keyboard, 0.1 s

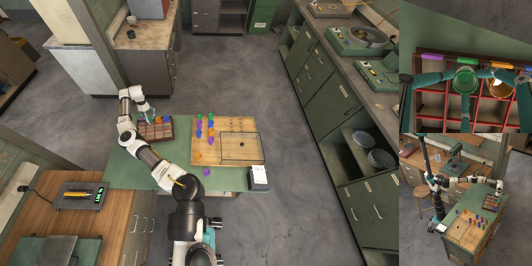R -383 997 727, 0 100 0, 97 0 -24, 40, tips 0 -26 199, 23 13 199, -23 13 199. Base. Head -88 58. Camera 1050, 0 85 52, 100 0 0

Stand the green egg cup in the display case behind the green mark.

> r1 x1 thumb 0 -2 0 index 2 1 0 middle -3 1 1
